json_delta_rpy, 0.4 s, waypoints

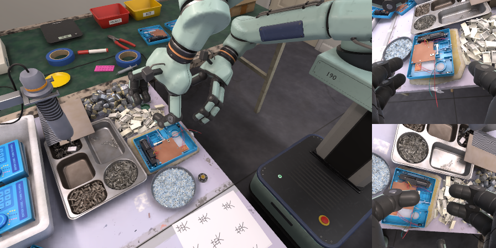R 783 -324 170, 39 -21 -90, 15 -95 29, 41, tips 0 -32 159, 15 31 160, -15 31 160. L 646 -335 101, 79 16 -59, 2 -97 -23, 107, tips 0 69 176, 15 -60 178, -15 -61 178. Camera 932 66 582, -37 -54 -75, -84 54 3

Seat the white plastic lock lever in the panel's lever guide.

{"right": {"position": {"x": -0.9, "y": -0.1, "z": 21.8}, "rotation": {"roll": 0.0, "pitch": 0.1, "yaw": 0.0}, "thumb": {"thumb_x": 0.0, "thumb_y": 0.0, "thumb_z": 0.5}, "index": {"index_x": 0.0, "index_y": 0.1, "index_z": -0.1}, "middle": {"middle_x": 0.0, "middle_y": 0.1, "middle_z": -0.1}}, "left": {"position": {"x": -26.0, "y": -1.1, "z": 33.8}, "rotation": {"roll": 0.3, "pitch": -0.1, "yaw": 0.0}, "grip": 0.66, "thumb": {"thumb_x": 0.0, "thumb_y": -5.8, "thumb_z": 0.0}, "index": {"index_x": 0.0, "index_y": -0.4, "index_z": 0.0}, "middle": {"middle_x": 0.0, "middle_y": -0.8, "middle_z": -0.1}}}
